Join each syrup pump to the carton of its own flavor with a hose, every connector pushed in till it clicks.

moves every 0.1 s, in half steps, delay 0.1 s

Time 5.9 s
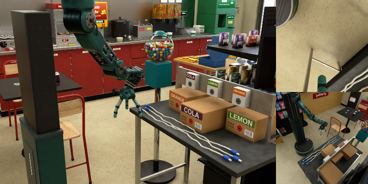C518 R486661647500600500582500557148t500416653i573542653m427542653e471582602

hold
R498500504498500492500
R493502510497500482500
R487502519498500468500
R481500527496500454500
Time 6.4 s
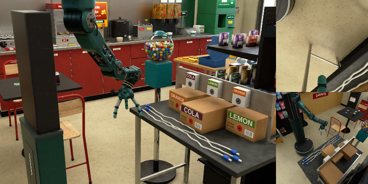C518 R486661649509600499582493557148t500416653i573542653m427542653e468583603

R472492535503502444500
R466480540509504440500
R458468542517506441500
R450458545525506443500
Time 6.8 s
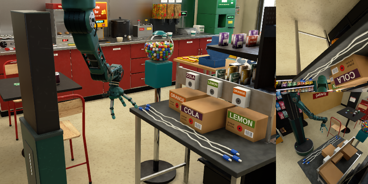C518 R481658657549587501573458554148t500416653i573542653m427542653e454588602

R440450541533506448500
R432442539541506452500
R422436530546506458500
R413430524552506465500
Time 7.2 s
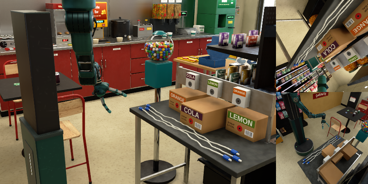C518 R468645666578560517552422534148t500416653i573542653m427542653e439592597

R407428515556506471500
R404426505559504479500
R402426495561500487500
R403428487560498493500
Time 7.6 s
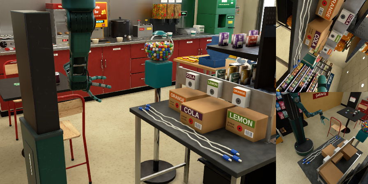C518 R447628669588532534536407494148t500416653i573542653m427542653e428596589

R403430479560498499500
R405430471560496503500
R406432463560492509500
R408432455559490515500
